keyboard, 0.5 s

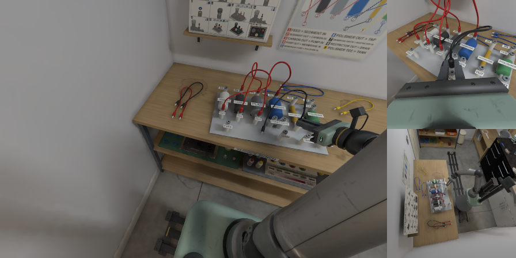R 420 456 367, -35 47 81, 92 0 40, 13. Base. Camera 1422, 0 80 59, 100 0 0

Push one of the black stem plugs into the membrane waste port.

> d12 f25 w73 i5 j2 x13
